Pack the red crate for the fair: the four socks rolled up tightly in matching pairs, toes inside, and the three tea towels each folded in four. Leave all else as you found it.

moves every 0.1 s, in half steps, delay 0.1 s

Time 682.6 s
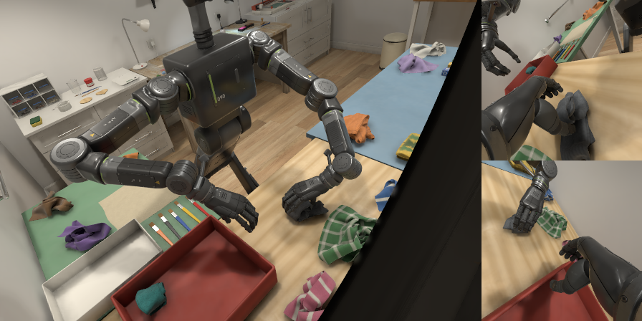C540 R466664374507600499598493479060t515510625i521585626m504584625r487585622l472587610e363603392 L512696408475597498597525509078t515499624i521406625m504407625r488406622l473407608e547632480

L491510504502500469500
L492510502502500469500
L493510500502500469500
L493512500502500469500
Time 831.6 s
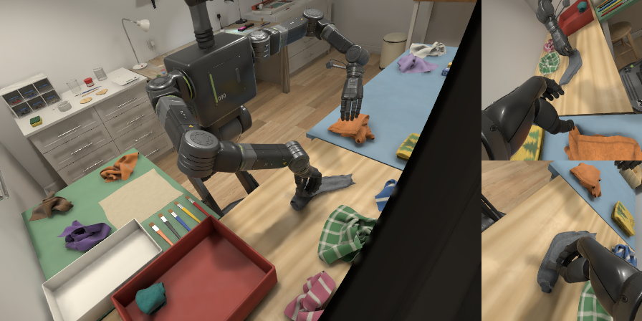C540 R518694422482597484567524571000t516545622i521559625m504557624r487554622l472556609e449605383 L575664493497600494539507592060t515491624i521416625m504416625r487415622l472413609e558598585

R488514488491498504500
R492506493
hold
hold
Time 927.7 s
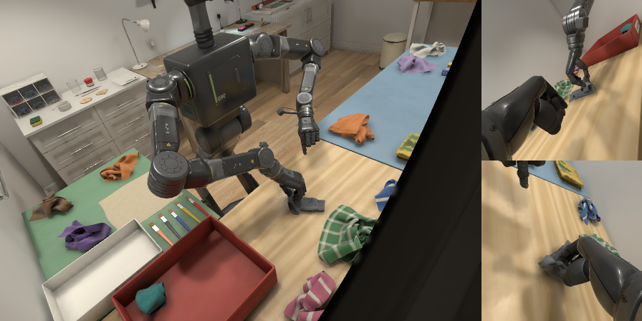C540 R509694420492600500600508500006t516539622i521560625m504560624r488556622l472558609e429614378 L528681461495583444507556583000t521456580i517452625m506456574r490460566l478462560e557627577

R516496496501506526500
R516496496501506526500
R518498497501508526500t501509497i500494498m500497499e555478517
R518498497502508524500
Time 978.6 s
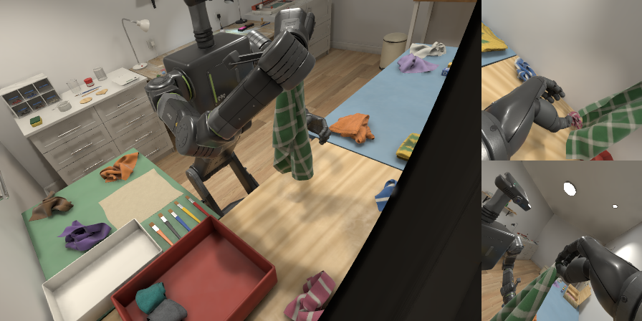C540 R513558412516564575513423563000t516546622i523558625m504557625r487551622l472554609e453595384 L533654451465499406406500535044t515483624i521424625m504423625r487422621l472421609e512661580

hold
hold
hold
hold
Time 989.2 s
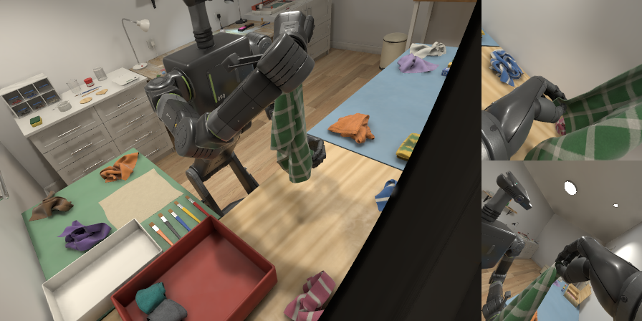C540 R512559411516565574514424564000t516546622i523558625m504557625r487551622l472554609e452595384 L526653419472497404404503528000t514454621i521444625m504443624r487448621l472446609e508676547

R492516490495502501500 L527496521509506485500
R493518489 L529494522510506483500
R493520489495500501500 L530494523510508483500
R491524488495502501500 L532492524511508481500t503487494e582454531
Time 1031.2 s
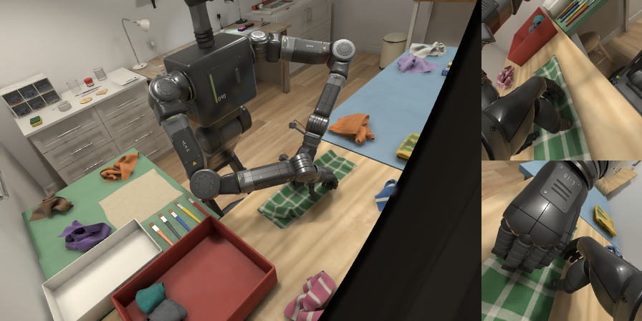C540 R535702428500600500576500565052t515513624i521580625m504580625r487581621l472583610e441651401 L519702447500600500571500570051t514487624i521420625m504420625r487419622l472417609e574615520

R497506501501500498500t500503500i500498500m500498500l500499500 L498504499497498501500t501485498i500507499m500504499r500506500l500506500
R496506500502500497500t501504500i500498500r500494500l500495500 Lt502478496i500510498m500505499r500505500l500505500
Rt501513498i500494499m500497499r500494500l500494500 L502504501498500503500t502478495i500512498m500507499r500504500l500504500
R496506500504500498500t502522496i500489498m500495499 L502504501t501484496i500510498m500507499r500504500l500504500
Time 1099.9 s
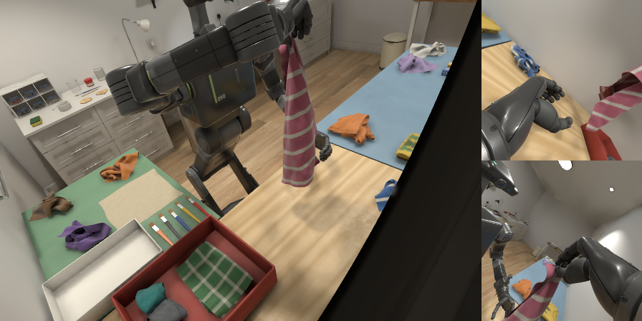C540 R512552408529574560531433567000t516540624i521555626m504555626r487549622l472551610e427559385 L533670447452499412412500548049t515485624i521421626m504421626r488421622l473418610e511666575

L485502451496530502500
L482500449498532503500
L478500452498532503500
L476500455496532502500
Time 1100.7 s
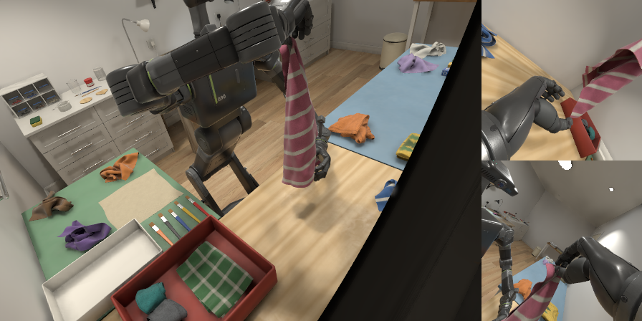C540 R512552408529574561531433567000t516540624i521555626m504555626r487549622l472551610e427559385 L523671428419491443442500582051t514486624i521420626m504419626r488419622l473417609e533667552

L461498467499514502500
L456494471
L458492477
L462492482
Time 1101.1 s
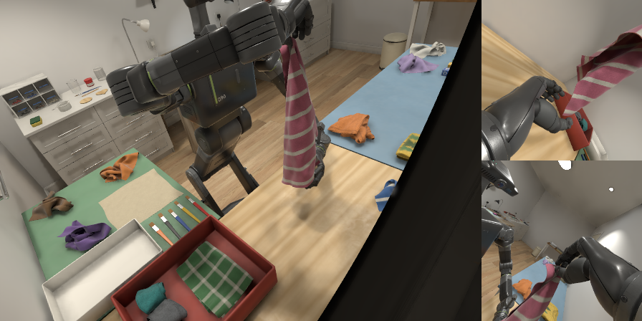C540 R512552407529574561531433567000t516540624i521555626m504555626r487549622l472551610e427559385 L514670421414489450450500587051t514486624i521420626m504419626r488419622l473417609e534668543

L468494488
L476494493
L488496497
hold
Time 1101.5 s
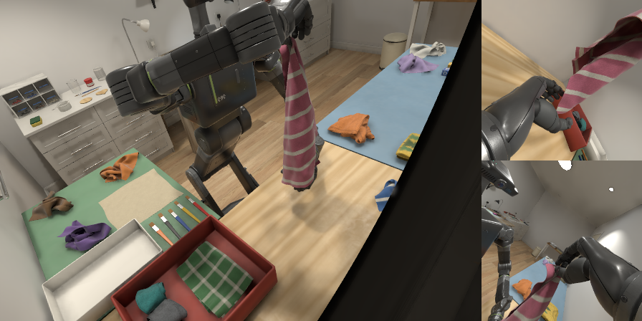C540 R512552407529574561531433567000t516540624i521555626m504555626r487549622l472551610e427559385 L508670418414490450450500586051t514486624i521420626m504419626r488419622l473417609e533669540

L499498502
Lt501498500i500502500m500503500r500503500l500501500
Lt501494500i500503500m500502500l500503500
Lt500497500m500502500l500501500
Lt500499500r500504500l500505500
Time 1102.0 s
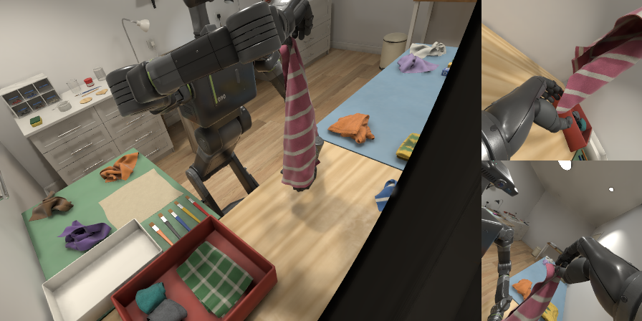C540 R512552408529574561531433567000t516540624i521555626m504555626r487549622l472551610e427559385 L508669418414490450450500586046t515483624i521422626m504421626r488422622l473419609e533670540

Lt500493499i500505499m500503499
Lt500499500i500503500m500503500l499500500
Lt500496500i500503500m500502500l500501500
Lt501490498i500506499m500504499
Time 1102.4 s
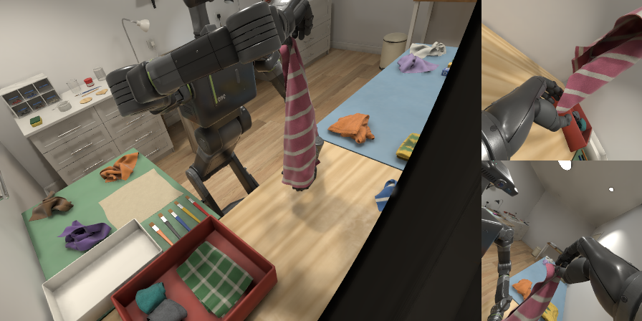C540 R512552408529574561531433567000t516540624i521555626m504555626r487549622l472551610e427559385 L508669418414490450450500586039t515479624i521426625m504424625r488425622l473421610e533670540

Lt500499500i500503500m500503500r500503500
Lt499500500m500501500l500504500
Lt500498500i500502500m500502500r500506500l500507500
Lt500499501i500502500m500504500l500503500
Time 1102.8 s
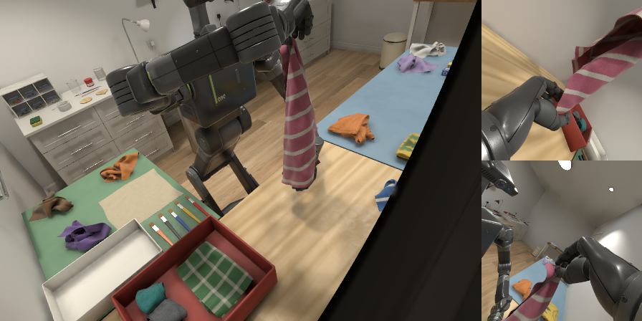C540 R512552408529574561531433567000t516540624i521555626m504555626r487549622l472551610e427559385 L508669418414490450450500586034t515476624i521429625m504427625r488428622l473424610e533670540

Li500502500m500505500l500503500
Lt500500501i500501500m500501500
Lt500492498i500505499m500501499r500503500l500505500
Lt500497500i500503500m500504500l500503500
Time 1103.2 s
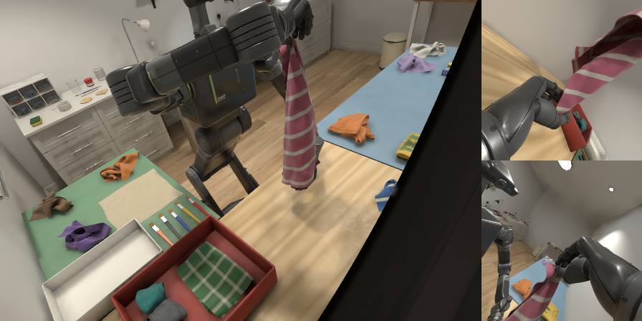C540 R512552408529574561531433567000t516540624i521555626m504555626r487549622l472551610e427559385 L508669418414490450450500586028t515474625i521432625m504430625r488431622l473428610e533670540

Lt500495499i500502500m500502500l500503500
Lt500502501m500500501
Lt500499500i500503500m500504500r500503500l500504500
hold
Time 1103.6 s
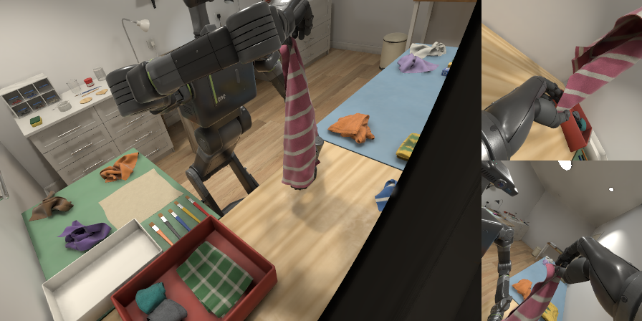C540 R512552408529574561531433567000t516540624i521555626m504555626r487549622l472551610e427559385 L508669418414490450450500586022t515470624i521435625m504432625r488434622l473432610e533670540

Lt500498500m500505500
Lt500496499m500499500
Lt499500500m500501500
Lt500496499i500502500
Lt501491498i500505499m500504499r500505500l499505500
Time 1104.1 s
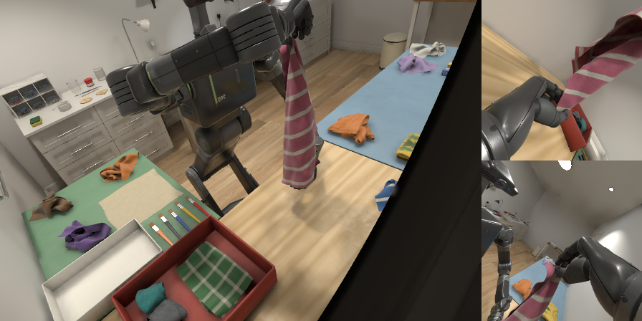C540 R512552408529574561531433567000t516540624i521555626m504555626r487549622l472551610e427559385 L508669418414490450450500586016t515468624i521438625m504436625r488437622l473435610e533670540

Lt500498500i500503500m500504500r500506500l499506500
Lt500499501i500503500m500504500r500506500l500506500
Lt499501502i500502501m500504501r500506500l500506500
Li500503500m500504500r500506500l500506500
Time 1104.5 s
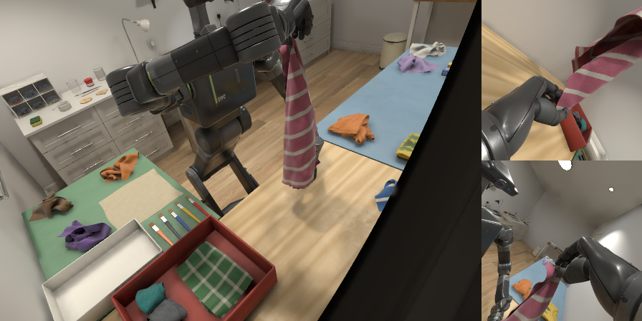C540 R512552408529574561531433567000t516540624i521555626m504555626r487549622l472551610e427559385 L508669418414490450450500586008t515464624i521441625m504441625r488443622l472441610e533670540

Lt500497500i500504500m500505500r500506499l500506500
Lt500495500i500505500m500505500l500503499
Lt500495500m500505500
Lt500495500i500505500m500505500r500504500l500504500
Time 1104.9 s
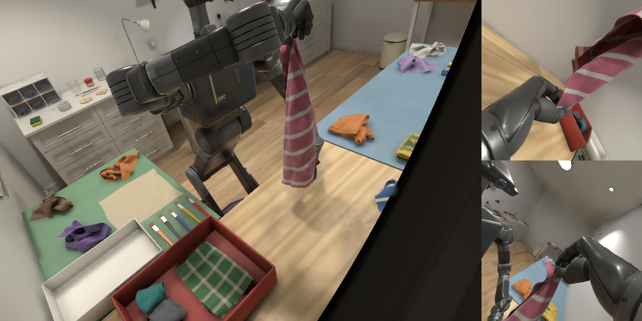C540 R512552408529574561531433567000t516540624i521555626m504555626r487549622l472551610e427559385 L508669418414490450450500586000t515461625i521446626m504446625r488449621l472447609e533670540

Lt500494499i500506499m500506499
Lt500492499i500507498m500506499
Lt500492497i500505498m500503498
Lt501484494i499509497m500505497
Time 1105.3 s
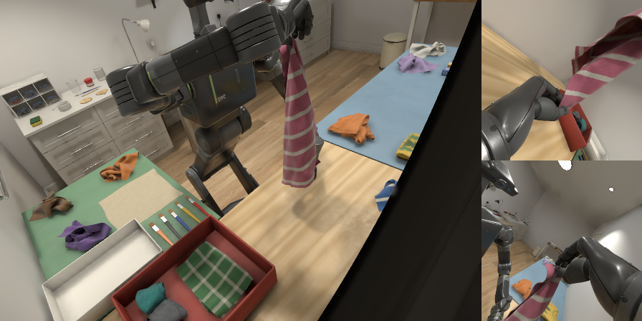C540 R512552408529574561531433567000t516540624i521555626m504555626r487549622l472551610e427559385 L508669418414490450450500586000t515462626i521447626m504448627r488453621l472451610e533670540

Lt502476491i498513495m501508496
Lt502475490i498514494m501508496
Lt502477491
hold
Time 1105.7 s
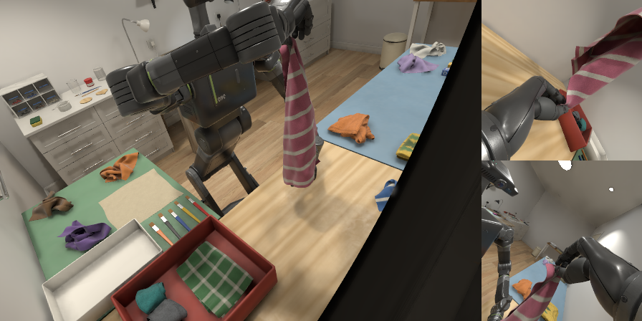C540 R512552408529574561531433567000t516540624i521555626m504555626r487549622l472551610e427559385 L508669418414490450450500586000t515458625i520447626m504450626r488453621l472451610e533670540

hold
hold
hold
hold
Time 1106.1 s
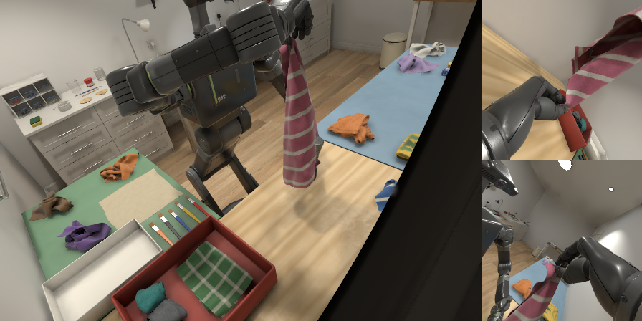C540 R512552408529574561531433567000t516540624i521555626m504555626r487549622l472551610e427559385 L508669418414490450450500586000t515458625i520447626m504450626r488453621l472451610e533670540

hold
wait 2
L499498506
hold
hold
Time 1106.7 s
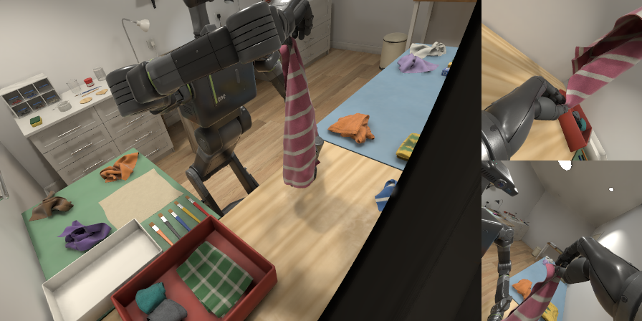C540 R512552407529574561531433567000t516540624i521555626m504555626r487549622l472551610e427559385 L508669418414490450450500586000t515458625i520447626m504450626r488453621l472451610e533670540

hold
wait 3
R490506497499504502500 L513490510502498497500
R479516488499508502500 L527480521504494493500
R470524480497510501500 L541472532506490490500e552462541
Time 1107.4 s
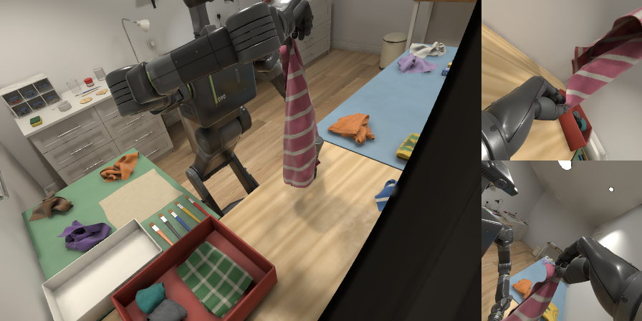C540 R512553407529574560532433567000t516540624i521555626m504555626r487549622l472551610e426559385 L509669419414491449449500586000t515458625i520447626m504450626r488453621l472451610e534669541

R465532472497514501500 L552466538507488488500
R460536469496516502500 L562460544510486487500
R457540467496518502500 L564456545511486486500
R459540471496518502500 L560456543512484484500
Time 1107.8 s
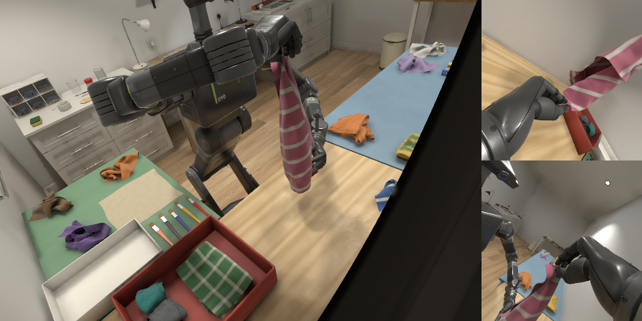C540 R505560401534576556540435565000t516540624i521555626m504555626r487549622l472551610e414562382 L520663426419501442442499581000t515458625i520447626m504450626r488453621l472451610e546659551

R464540471496518502500e437514500 L554456537512484484500
R468538476496518502500 L544456531511486486500
R471538478496518502500 L538456525509486485500
R475536483496514502500 L533460522503494479500
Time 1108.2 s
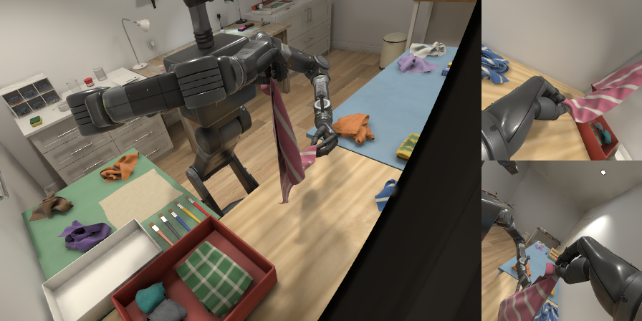C540 R498569394540578549549437560000t516540624i521555626m504555626r487549622l472551610e401566382 L532654434427515434433500574000t515458625i520447626m504450625r488453621l472451610e561638560

R479534485496510502500 L529460518497506475500
R482534487496510502500 L524462514491514472500
R484532488499510502500 L522464513491514469500
R484530488499510502500 L521464512491514469500
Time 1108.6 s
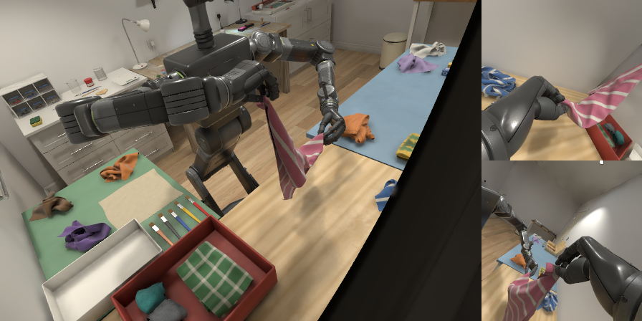C540 R493577390542580543556439557000t516540624i521555626m504555626r487549622l472551610e393570382 L539647438430527434435512575000t515458625i520447626m504450625r488453621l472451610e565627564

R484528488498510503500 L521462512491516469500
R484528488498510503500 L521464512490516470500e496502507
R486526489496508502500 L519464511490514470500e500498504
R486526489497508501500 L517464510490514470500e502496501
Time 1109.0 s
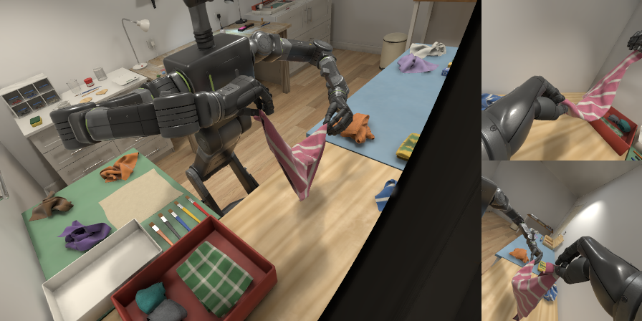C540 R490584387544581539561441553000t516540624i521555626m504555626r487549622l472551610e387573382 L543640441431539440449531580000t514458625i520447626m504450625r488453621l472451610e563627566

R487526490499510502500 L515466509491514469500e502498497
R489528491498510503500 L514464508491514469500e503496495
R489528491498510503500 L512464507491516469500e506494494
R489528491499510502500 L512462507490516470500
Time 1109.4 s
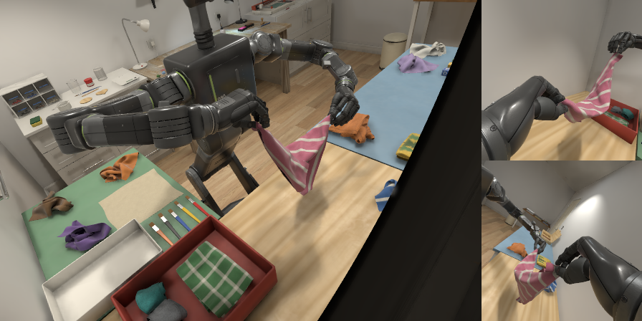C540 R488590385545582535565443550000t516540624i521555626m504555626r487549622l472551610e383576383 L547633443435551444466547582000t514458625i520447626m504450625r488453621l472451610e564626566

R490532494499510502500 L510462506490514470500
R491532495496510502500 L509460505490514470500
R493534496496510502500 L507458504491514469500
R495536497499508502500 L505456503491514469500
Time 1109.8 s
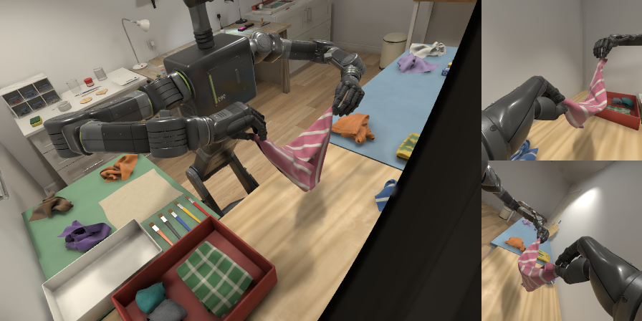C540 R486597383546583530570445545000t516540624i521555626m504555626r487549622l472551610e378579384 L550625444442561446487558580000t514457625i520446626m504450626r488453621l472451610e566624564

R497538498499508502500 L505454503491514469500
R498540499498510503500 L504452500490514470500
R500544500498512503500e488510504 L501450498491510472500
R502552504498512503500e488510504 L496444495493496477500
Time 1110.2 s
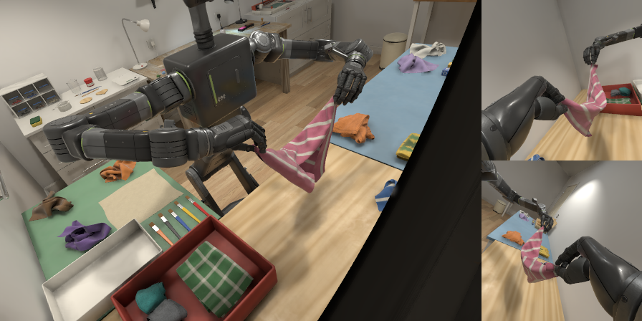C540 R485605382547584526574446541000t516540624i521555626m504555626r487549622l472551610e375582385 L551616444451570447509564576000t514457624i520446626m504450626r488453621l472451610e568623560

R507558509498514503500e488510504 L492436493492484481500
R512566514498516503500e495510501 L488428488492476486500
R518572520498516503500e499518497 L483420482492474486500
R525578524498516503500e507520492 L477416479492474486500
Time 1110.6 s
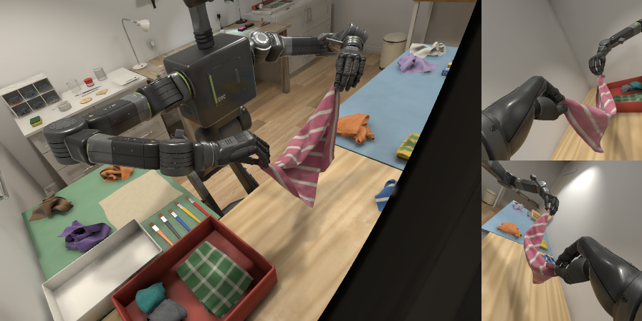C540 R487618383547586521579449534000t515540624i521555626m504555626r487549622l472551610e374584386 L551604442467573441512566574000t514457624i520446626m504450626r488453621l472451610e570615559

R528578526498516503500 L476416478492476486500
R530574527498516503500 L475420476492476486500
R531572530498516503500 L473428475492476486500
R532566533499514502500 L474432477493480489500
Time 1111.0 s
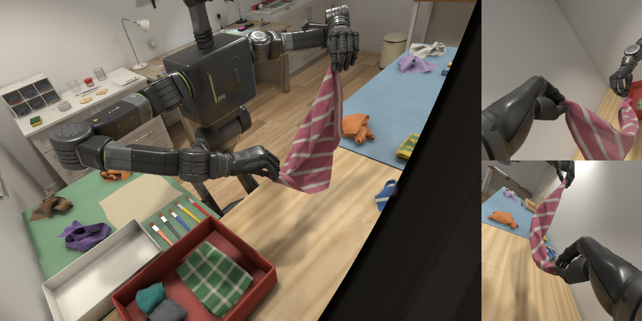C540 R493635388546588514584452525000t515540624i521555626m504555626r487549622l472551610e377587384 L546586437486572432506569572000t514457624i520446626m504450626r488453621l472451610e574606553

R533558534499514502500 L475440480494488494500
R537552536498514499500 L475446480495494497500
R541548541498512499500 L476450478
R542546546500512500500 L474452477496498500500
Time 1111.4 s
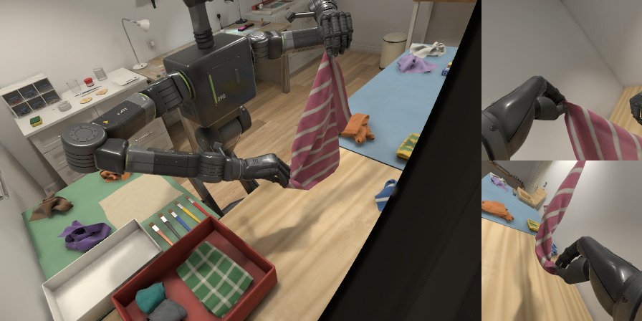C540 R500648395546588509587453516000t515540624i521555626m504555626r487549622l472551610e386587380 L541574432497570429503571570000t514457624i520446626m504450626r488453621l472451610e576600540

R544542547500512500500 L473456479496500500500
R546538548500512500500 L473462479496500500500
R542532546498512499500 L476468481496500500500
R533522538498508499500 L479476485
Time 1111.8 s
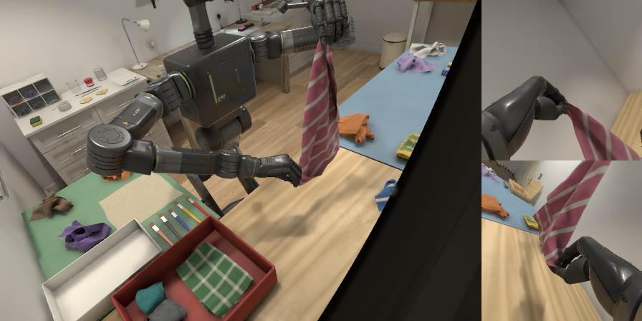C540 R510658404547588505588453508000t515540624i521555626m504555626r487549622l472551610e403588376 L536565426498568427503573568000t514457624i520446626m504450626r488453621l472451610e577596529

R523514528500506500500e542516497 L485484491497500501500
R512506514 L490490497
hold
L496496502
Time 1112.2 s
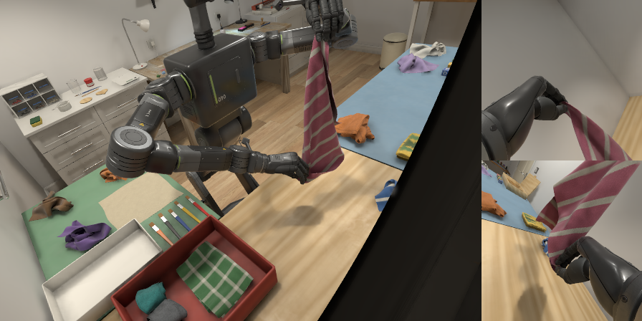C540 R515662410547588503588453504000t515540624i521555626m504555626r487549622l472551610e413591375 L533561424497567426502574567000t514457624i520446626m504450626r488453621l472451610e576594524

hold
hold
hold
hold
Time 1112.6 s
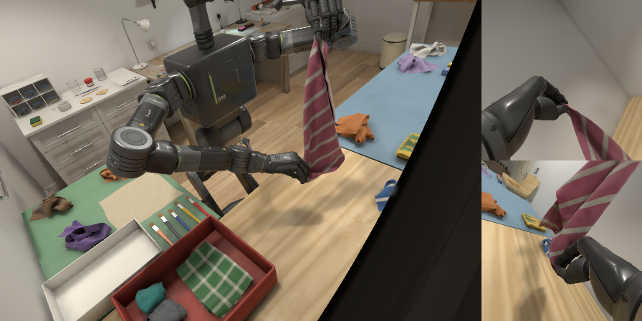C540 R515662410547588502588453504000t515540624i521555626m504555626r487549622l472551610e413591375 L533561424498567425502575567000t514457624i520446626m504449626r488453621l472451610e576594524

hold
Rt501510497i500493497m500497498r500501500l500502500
Rt500502499i500499499m500501499r500507500l499507500
Rt500494500i500505499m500505499r501508500l499510500 L497498501
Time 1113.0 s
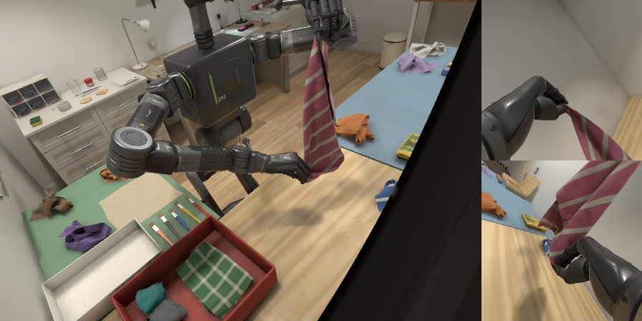C540 R515662410547588502588453504000t515540624i521554626m504555626r487549622l472551610e413591375 L533561424497567426502575567000t514457624i520446626m504449626r488453621l472451610e576594524

Rt500492501i500507500m500505500r500512500l500511500
Rt500491501i500507500m500505500l501506500
Rt500495501i500504500l501504500
Rt500498500i500501500m500501500
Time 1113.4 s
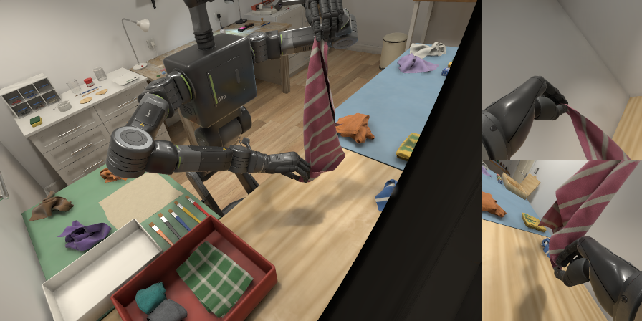C540 R515662410547588502588453504012t515534624i521561626m504561625r487560622l472562609e413591375 L533561423497567426502575567000t514457624i520446626m504449626r488453621l472451610e576594524

Rl500502500
R496498502t500498500i500503500m500503500r500503500l500504500
R495498501t500499500i500501500m500501500r500501500l500502500
R490496501t500495500i500505500m500505500r500505500l500505500
